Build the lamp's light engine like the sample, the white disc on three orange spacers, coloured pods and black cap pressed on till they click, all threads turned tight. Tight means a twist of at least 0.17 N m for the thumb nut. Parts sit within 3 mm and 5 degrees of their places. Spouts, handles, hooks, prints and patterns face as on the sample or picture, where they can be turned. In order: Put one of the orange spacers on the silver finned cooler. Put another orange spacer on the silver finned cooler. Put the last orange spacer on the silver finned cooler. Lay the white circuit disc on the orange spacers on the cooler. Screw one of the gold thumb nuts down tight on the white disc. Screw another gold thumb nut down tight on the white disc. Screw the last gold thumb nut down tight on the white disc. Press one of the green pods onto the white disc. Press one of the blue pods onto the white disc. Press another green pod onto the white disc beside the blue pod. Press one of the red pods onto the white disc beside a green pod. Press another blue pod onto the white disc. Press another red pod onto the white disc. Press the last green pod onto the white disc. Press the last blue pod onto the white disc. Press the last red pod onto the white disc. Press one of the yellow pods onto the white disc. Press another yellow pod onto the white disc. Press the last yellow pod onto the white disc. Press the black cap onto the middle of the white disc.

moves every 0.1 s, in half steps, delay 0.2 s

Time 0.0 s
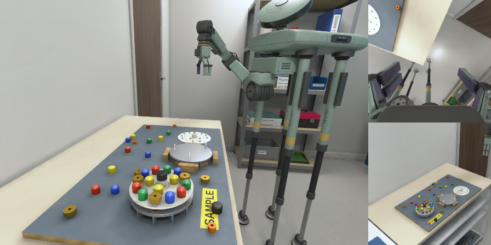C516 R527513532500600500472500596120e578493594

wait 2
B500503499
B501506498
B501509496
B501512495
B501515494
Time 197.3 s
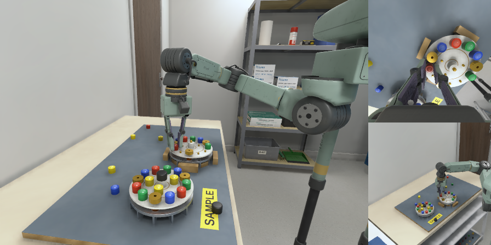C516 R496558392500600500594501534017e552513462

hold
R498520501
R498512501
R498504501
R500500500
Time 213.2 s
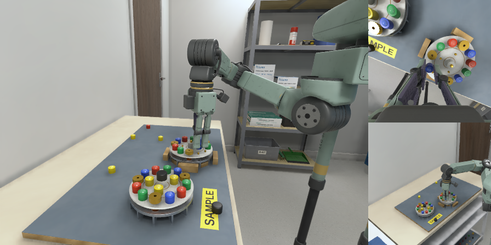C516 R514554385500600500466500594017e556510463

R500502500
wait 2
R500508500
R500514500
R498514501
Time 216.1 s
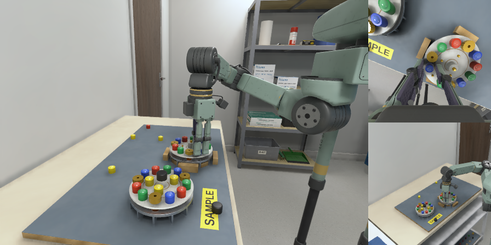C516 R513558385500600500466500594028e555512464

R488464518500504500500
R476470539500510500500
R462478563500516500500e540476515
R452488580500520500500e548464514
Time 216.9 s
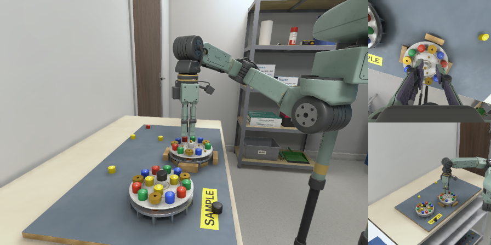C516 R501550405500600499482501598028e566506467

R446510590503522501500
R446512590503522501500
R445512592503522501500
R446514590501522502500
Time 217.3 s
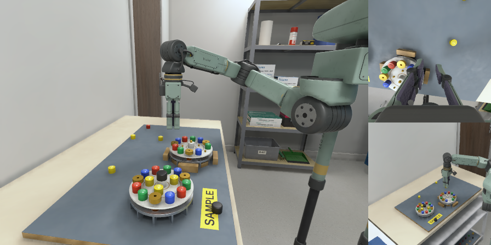C516 R489551424500600499499501600028e566509468

R445514588501522502500
R445516588503522501500
R445516588503522501500
R444518590501524502500
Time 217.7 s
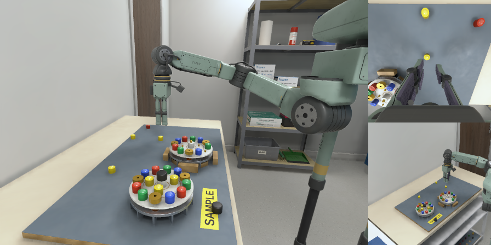C516 R478554444500600499516501599028e562511467

R445520588501522502500
R447522587503522501500
R452522574503520501500
R459520562503516501500
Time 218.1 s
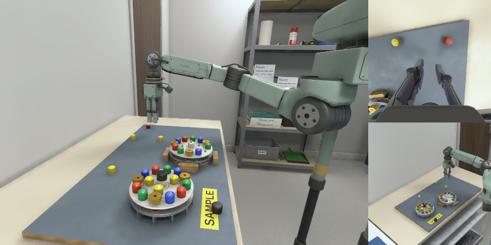C516 R466558463500600499532501595028e553513463

R473520538503508501500
R486520517503504501500
R493518505
R497512499
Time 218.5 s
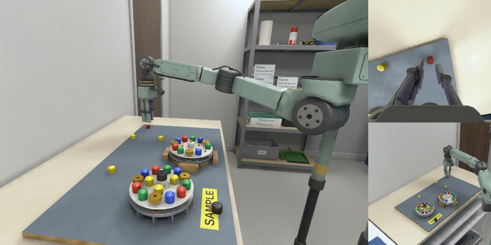C516 R459561474501600499541500591028e547515458

R499506498501500502500
hold
hold
R497510499
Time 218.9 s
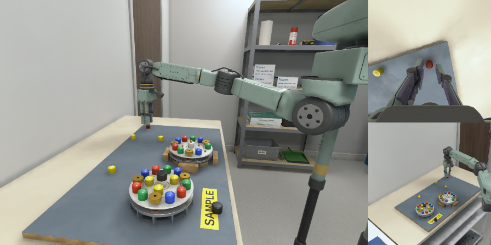C516 R459564475500600500542500591028e547516459

R497522499
R499524498
R500516500
R500508500
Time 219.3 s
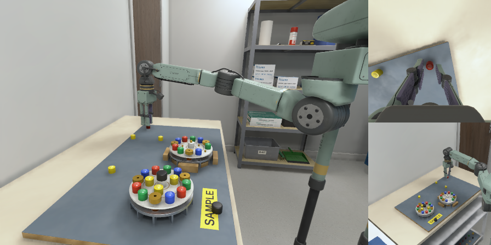C516 R458567475500600500542500591028e547518459

hold
hold
hold
R500500500500500500472
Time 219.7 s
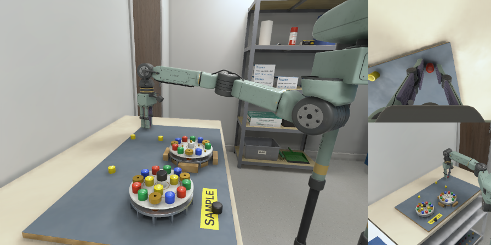C516 R458569475500600500542500591028e547519459

hold
hold
hold
hold
hold
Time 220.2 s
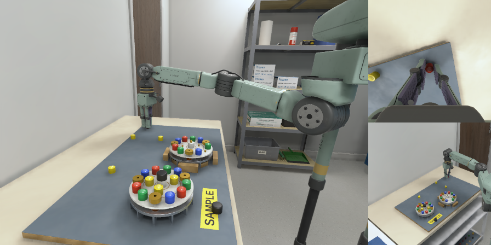C516 R458569475500600500542500591018e547519459

hold
hold
hold
hold
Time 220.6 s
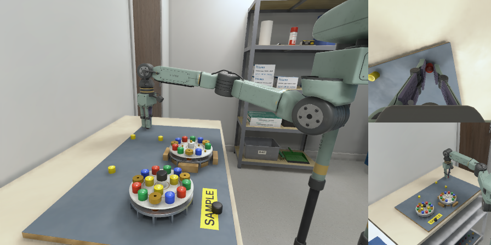C516 R458569475500600500542500591017e547519459

R509488490500496500500
R519476474500490500500
R535468452500480500500
R550466430499472498500
R558468418499466498500
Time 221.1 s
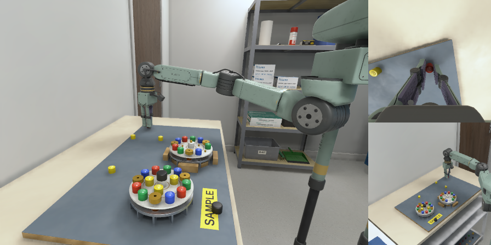C516 R461565471499600500537500593017e552516462

R561468412497464499500
R563472411497464499500
R563474411497464499500
R563476411499464498500
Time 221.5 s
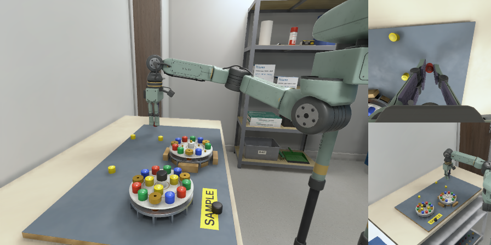C516 R473559453499600501513499599017e563513468

R561478412498464496500
R563480409498462496500
R561482412499464498500
R561484412497464499500
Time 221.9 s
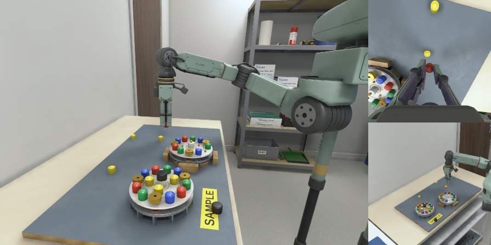C516 R487554434499600501486499599017e569510470

R563484409497464499500
R561488410499464498500
R561490410499464498500
R563494409498462496500e483490492
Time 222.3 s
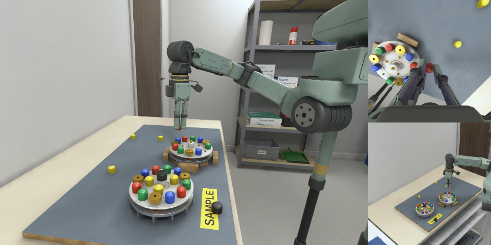C516 R501550415499600500460499592017e570509470

R563498409497462499500
R555506421497468499500
R543516435499474498500
R527522457499484498500
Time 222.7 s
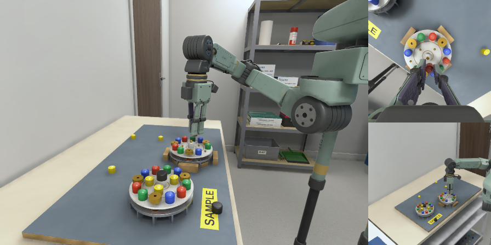C516 R514549396499600500437499578017e566507467

R513524479497492499500
R503518497
R500512500
hold
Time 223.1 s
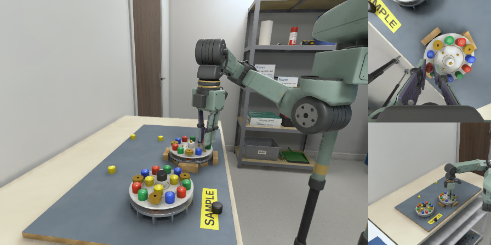C516 R519554389500600500429500571017e563509467

hold
hold
R498508501
R498516501502500499500
R500516500
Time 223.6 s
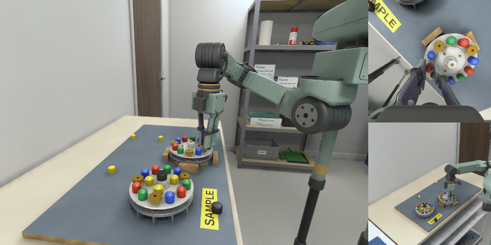C516 R519555389500600499430500571017e563510467

R502514499
R500516500
R500518500
R499522498
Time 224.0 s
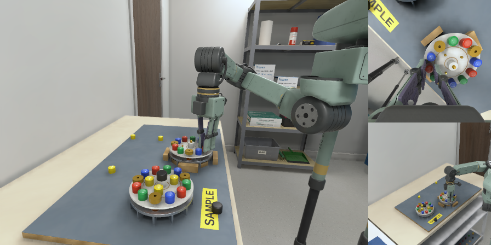C516 R519558389500600500429500571017e562511467

R499526498500500500500
R499528498
R499530498
hold
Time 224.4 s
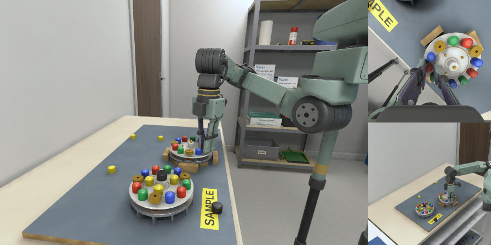C516 R519558389499600500430499571017e562511467

hold
R497520499
R499512498
R499506498
R499500498
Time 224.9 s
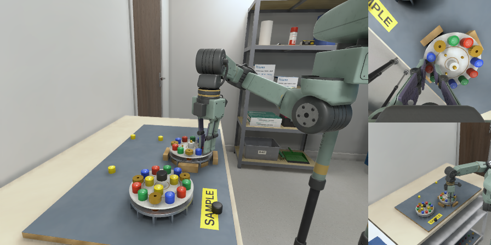C516 R519559389500600500430499571017e562512467

R499498498e502494499
Re502492499
hold
hold
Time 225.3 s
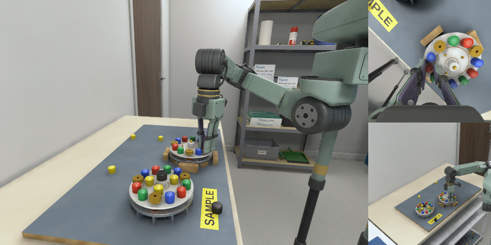C516 R519559389500600500430499571017e563511467

R499498498499500498511
hold
hold
hold
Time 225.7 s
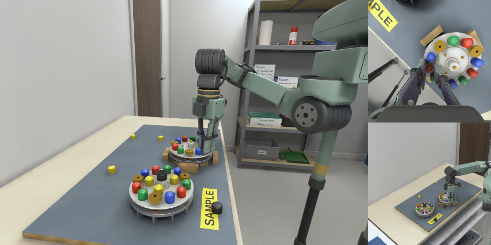C516 R519558389500600500430500571020e562510467

hold
hold
R498482501
R494464507498502501500
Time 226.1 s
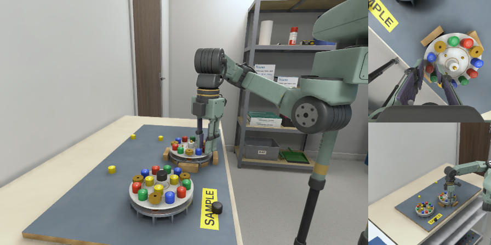C516 R519558389500600500430500571028e562510467

R482454523500510500500
R464458542500520500500
R447474563500530500500
R434490577500536500500
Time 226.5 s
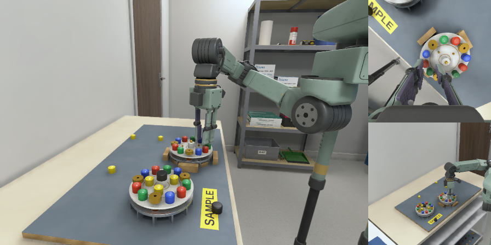C516 R515550394500600500435500576028e564507467

R429506586500538500500
R432514583501538502500
R431522581503538501500e503502501
R430528584503538501500
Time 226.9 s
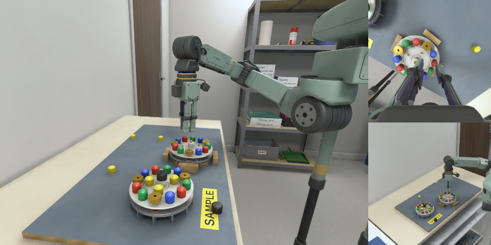C516 R500550411501600499458501591028e567509469

R432532583503538501500
R434534577501536502500
R440536568501532502500
R449536558501526502500
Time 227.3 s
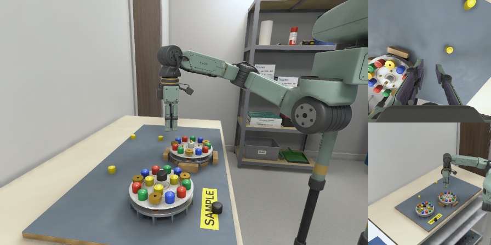C516 R486556428501600499485501599028e565511468

R470530535503516501500
R484526518503508501500
R493518505
R498512501
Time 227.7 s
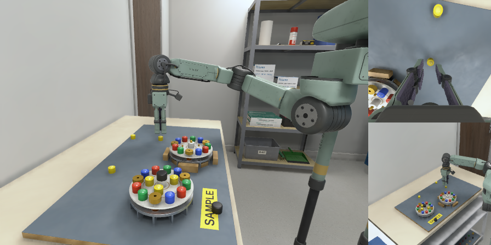C516 R478562437501600500498500600028e562514468

R499506498501500502500
hold
hold
hold
